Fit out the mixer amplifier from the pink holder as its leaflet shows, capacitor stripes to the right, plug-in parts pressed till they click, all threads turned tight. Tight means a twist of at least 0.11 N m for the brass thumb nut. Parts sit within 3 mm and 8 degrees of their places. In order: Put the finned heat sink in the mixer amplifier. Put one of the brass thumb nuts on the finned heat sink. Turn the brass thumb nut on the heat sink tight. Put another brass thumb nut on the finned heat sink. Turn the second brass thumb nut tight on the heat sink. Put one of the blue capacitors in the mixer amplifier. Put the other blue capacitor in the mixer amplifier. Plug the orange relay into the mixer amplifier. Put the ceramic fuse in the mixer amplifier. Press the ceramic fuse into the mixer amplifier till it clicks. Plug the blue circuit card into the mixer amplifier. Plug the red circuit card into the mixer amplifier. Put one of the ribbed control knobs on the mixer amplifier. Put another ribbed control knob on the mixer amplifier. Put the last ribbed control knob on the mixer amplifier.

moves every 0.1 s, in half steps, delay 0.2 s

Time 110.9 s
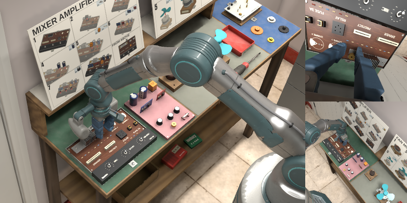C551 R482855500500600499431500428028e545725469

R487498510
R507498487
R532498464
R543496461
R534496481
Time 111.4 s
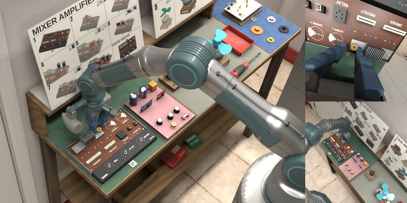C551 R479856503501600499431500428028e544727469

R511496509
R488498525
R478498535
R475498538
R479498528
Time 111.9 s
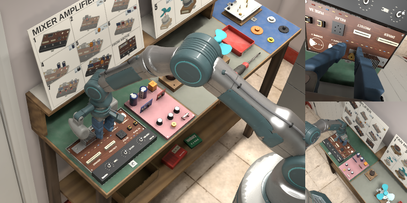C551 R482855500500600499431500428028e545725469

R486498511
R506498489
R532496464
R543496461
R534496481
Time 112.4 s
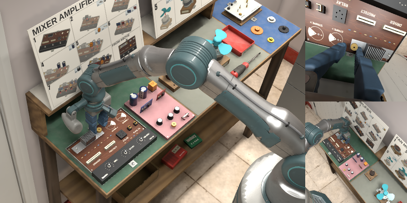C551 R478856504501600499431500428028e543729470

R510498510
R488498525
R476498533
R474498536
R478498529
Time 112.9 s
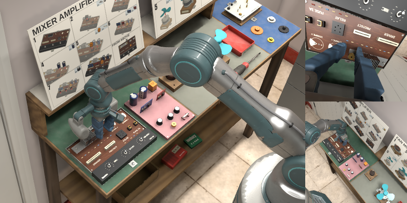C551 R482855500500600499431500428028e545725469

R487498512
R507496487
R532496464
R543496461
R534496481
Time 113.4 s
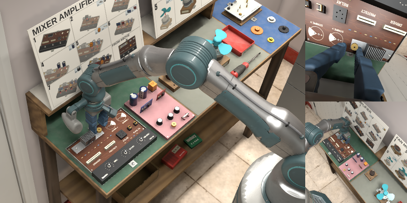C551 R478856504501600499431500428028e544729470

R510498507
R488498525
R476498533
R473498539
R478498529
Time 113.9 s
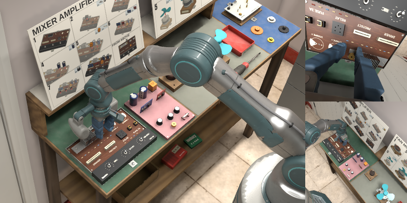C551 R482855500500600499431500428028e545725469

R486498511
R507498487
R533496463
R545496463
R533496482
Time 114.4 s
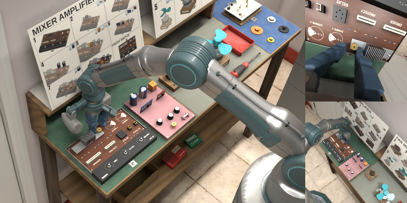C551 R478856504501600499431500428028e543729470

R508498509
R490498524
R479498533
R475498538
R477498528
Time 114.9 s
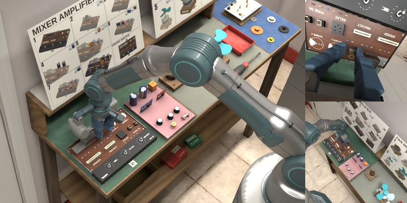C551 R482855500500600499431500428028e545725469

R484498512
R506498489
R532496464
R542496460
R529496475
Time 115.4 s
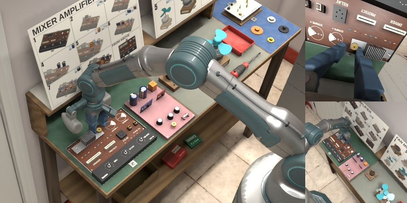C551 R478856504501600499431500428028e543729470

hold
hold
hold
R507496504
R508496509
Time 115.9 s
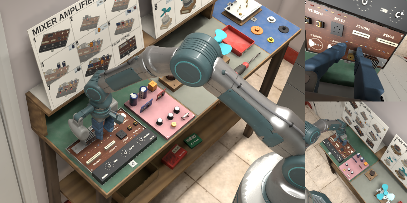C551 R483856499501600499431500428028e545724468

R498496518
R484498526
R474498536
R474498536
R483496519
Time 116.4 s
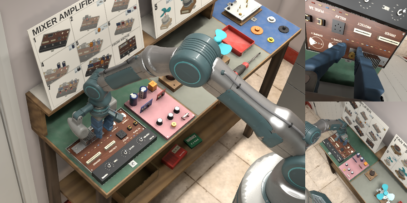C551 R481856501501600499431500428028e544727470

R494496500
R520496475
R541496458
R540496470
R523496495
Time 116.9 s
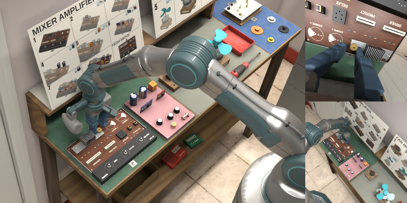C551 R479856503501600499431500428028e544728470

R498500518
R484500529
R476500536
R475498535
R480498522
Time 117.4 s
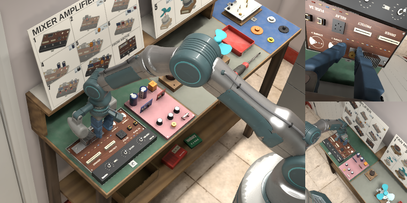C551 R482855501501600499431500428028e545726469

R491498503
R516496479
R538496461
R543496476
R530496502
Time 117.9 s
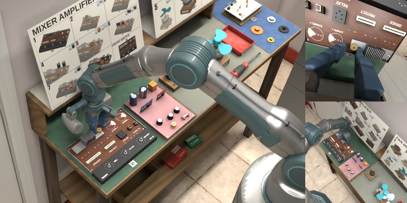C551 R479856503501600499431500428028e544729470

R516498520
R515498527
R510498531
R503498535
R497498541
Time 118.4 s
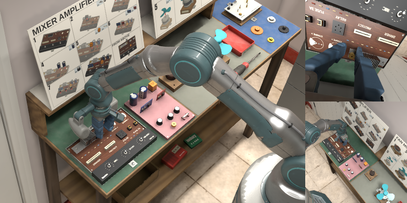C551 R483855500500600499432499427028e546724469

R491498546
R494498546
R497498544
hold
R509498536
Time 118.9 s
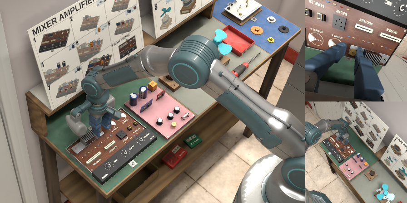C551 R480855502501600497432498427028e545728471

hold
hold
hold
R508496520
R504496510
R500496503
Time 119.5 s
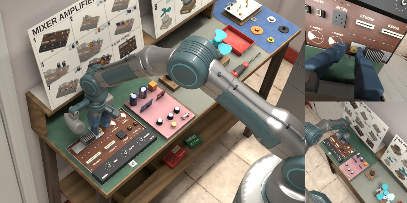C551 R479856503500600497430498428028e544729471

R499496499
R504496496499492504500
R510498490491484508500
R516498488488480511500
R518498487488478511500
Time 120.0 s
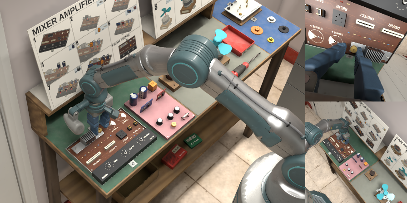C551 R479856503499600498431498427028e544728470

R514496491492472506500
R509496496496466501500
R506498498497462499500
R507498500498460501500
R507498501500460500500
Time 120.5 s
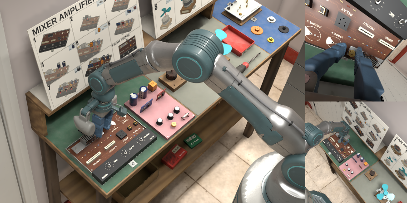C551 R482855500495599489450488414028e547726472

R507496501500462500500
R506498500500462500500
R509498502500462500500
R507500503500460500500
R506500503500464500500
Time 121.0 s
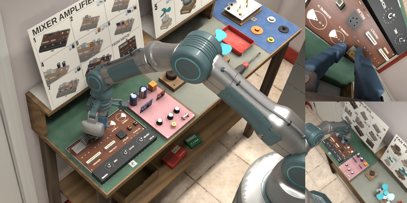C551 R483856500499599487481487403028e546727473

R504500504500476500500
hold
hold
hold
R504500502500502500472
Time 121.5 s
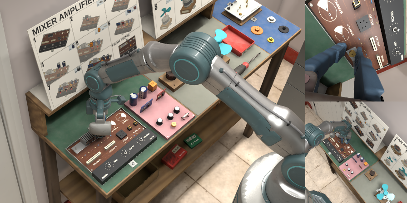C551 R483856501502599487506487401028e546728473

hold
hold
hold
R502502502502510500500
R500502506502524500500
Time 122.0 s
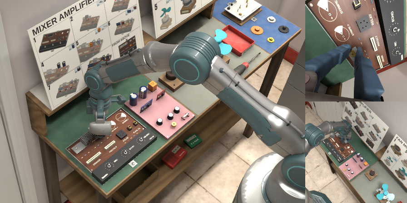C551 R483856501502599487506487401016e546728473

R500504510502536500500
R498504512502542500500
R499504516502546500500
R499504520502546500500
R501504522502544500500
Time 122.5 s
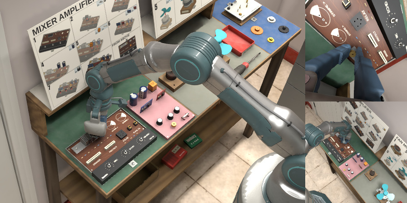C551 R483856501499599487483487402016e546728473

R500504523502544499500
R502504523502546499500
R501504523503546501500
R501504524503544501500
R503504524504544500500
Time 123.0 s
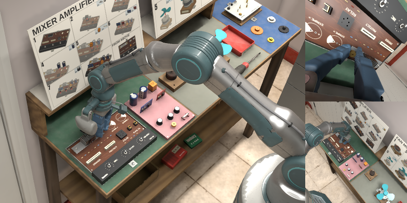C551 R482856501495599487450486414016e547727474

R503504525504546499500
R505504527503546500500
R505504523503536500500
R504502517503522500500
R502500510
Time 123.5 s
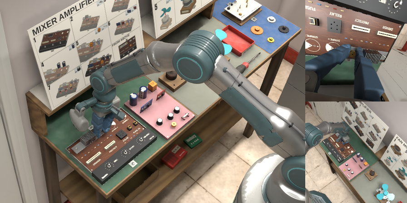C551 R481856501491599490424487437016e547726473

R501498506503504500500
R500498503
hold
hold
R502498504503502500510
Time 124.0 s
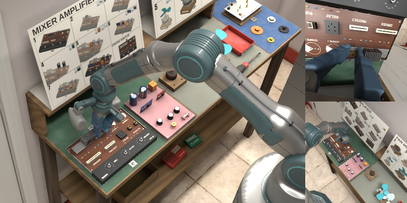C551 R481856501491599491420487441016e547725472

R502498504502502501507
hold
R500498503500500500500
hold
hold
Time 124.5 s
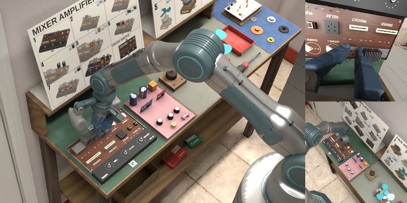C551 R480856501491599492420488441023e547725472

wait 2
R503496500
R503492500
R506476499
R516460502
R546458509
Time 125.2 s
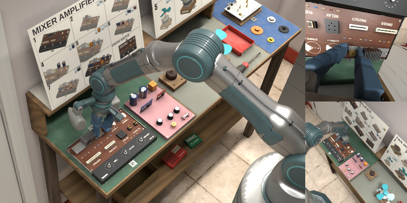C551 R480855501491599492420488441023e547725472

R580470517499498502500
R600484520499496502500
R604490521499496502500
R604494519
R607496519500496500500
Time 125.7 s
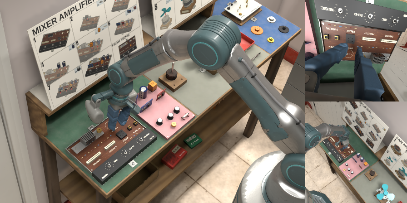C551 R496848504490599492421487440023e555714473

R606498519498496499500
R606500520498496499500
R605502520498496499500
R603504519500496500500
R597508518500496500500
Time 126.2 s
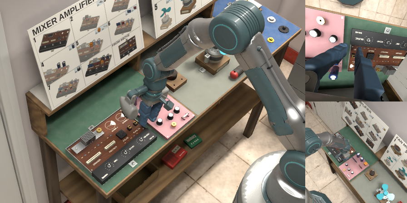C551 R522848509489599490423485438023e568705478

R587510515
R566514512500496500500
R547516506
R524514503498498499500
hold
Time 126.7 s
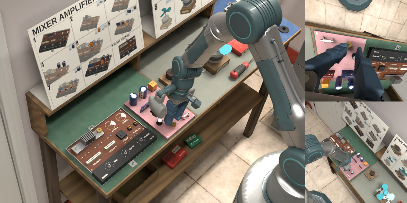C551 R543851513488599489426484435023e578702485

hold
hold
hold
hold
hold
R500498497
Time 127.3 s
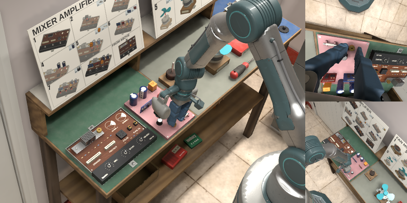C551 R545852514489599489426484435023e579703487

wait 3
R501504496
R501512496
R501522496
R501526498
R503522500
R503514500502500501500
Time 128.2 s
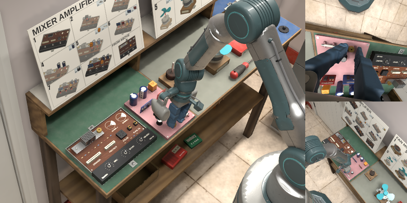C551 R544855513489599489425484435023e578705488

hold
hold
hold
R501500498500500500477
hold
hold
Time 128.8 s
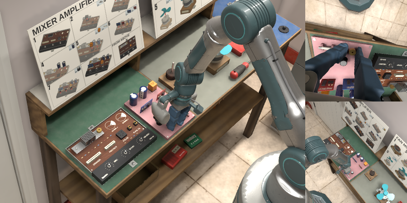C551 R545858513489599489426484435023e577707489

hold
hold
hold
R500474497500490500500
R496448496500480500500
R474426487500468500500
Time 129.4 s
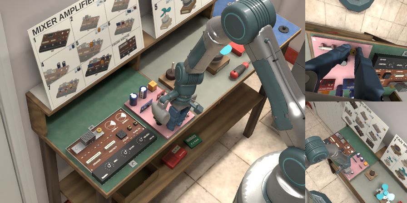C551 R545858513488599489426484435016e577707489

R449426475500464500500
R421440466499462499500
R403460459499462498500
R393480456500460500500
R393488456501460502500
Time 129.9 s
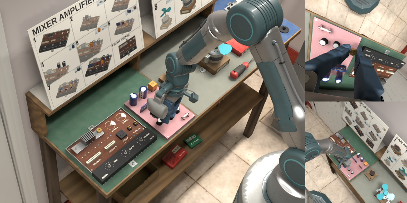C551 R536844510492599487444484418016e577699480

R396490455501462502500
R396492456498462501500
R394494455499462503500
R393498455499462502500
R394500457500462502500
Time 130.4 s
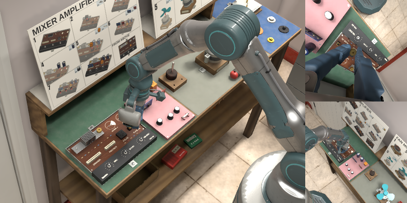C551 R509841499498599485475485404016e563705472

R394502458500460502500
R394506457500462502500
R397510458500462502500
R405522462500462502500
R420534467500462502500
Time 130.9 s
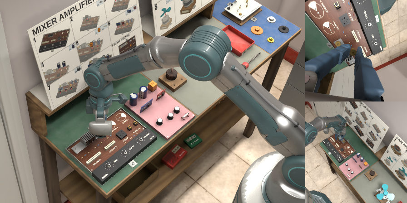C551 R482842489503599485508485402016e548718465

R451542479500462502500
R481540492501464502500
R500526500501476503500
R502508501
hold
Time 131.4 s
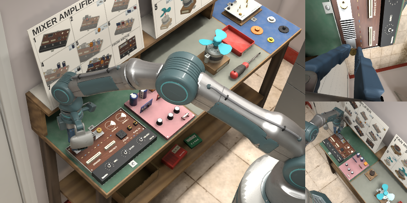C551 R465850482508599486540484410016e537736461

hold
R504498500
R504500500
R506506501
R504510500
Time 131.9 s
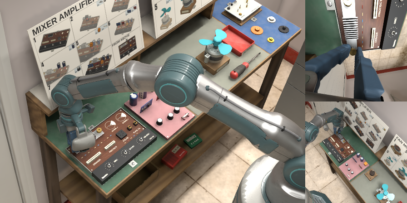C551 R465852482508599487544485411016e536737461

R504510500
R502508501
R502508501
R502510501
hold
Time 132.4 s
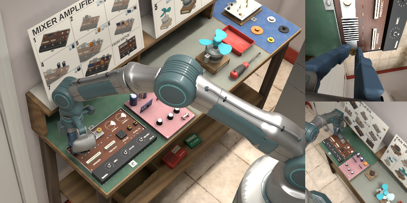C551 R465854482508599487544485411016e536738461

R503500499499500502500
hold
hold
R503500499500500500527
hold
hold
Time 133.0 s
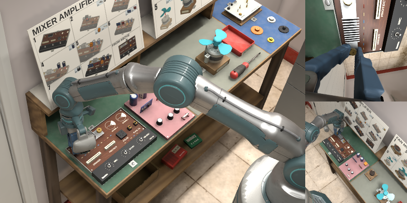C551 R465855482507599487543485411016e536739462

hold
hold
R503496499
R504496500502500501500
R510496503507500504500
R519496507514500507500
